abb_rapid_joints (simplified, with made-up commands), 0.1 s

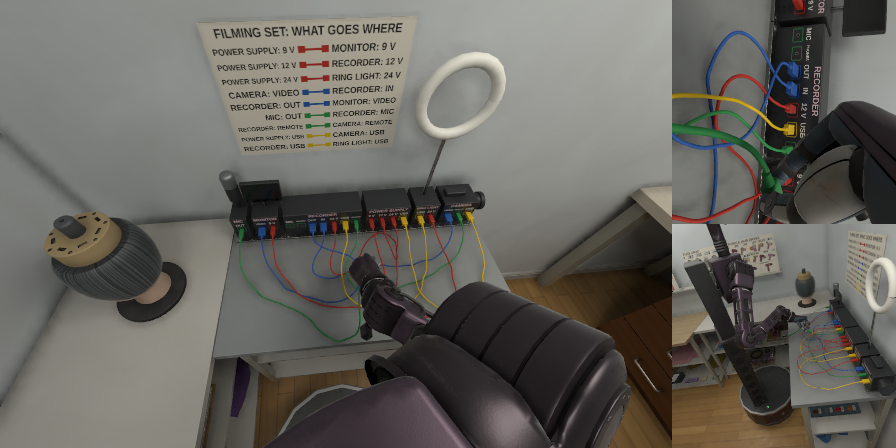R joints -31 30 -8 134 -25 -67 9, 313 -293 111, 14 -63 -76, 98 18 3, 2, tips 12 29 105, 13 48 106, 5 38 53, -9 36 47, -18 35 43. Torso joints 737. Base. Head -35 52. Camera 110 -46 701, 50 -35 -79, -58 -82 0
MoveAbsJ [-31.0,29.8,-7.9,133.7,-25.5,-66.6,9.3], v10, fine, tool0;
g_MoveTo 1.6;
Set_thumb [11.9,29.0,104.7];
Set_index [13.2,48.3,106.0];
Set_middle [5.4,38.0,53.1];
Set_ring [-8.9,36.2,47.1];
Set_little [-18.3,35.4,42.9];
Set_torso [737.3];
Set_base [0.0,0.0,0.0];
Set_head [-35.2,52.0];

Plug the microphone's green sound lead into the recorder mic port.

MoveAbsJ [-21.9,32.2,-13.1,129.7,-19.1,-64.2,3.9], v400, fine, tool0;
g_MoveTo 0.0;
Set_thumb [13.9,41.2,100.7];
Set_index [15.4,35.3,101.1];
Set_middle [5.3,37.9,53.6];
Set_ring [-9.1,36.4,46.8];
Set_little [-18.0,35.3,42.8];
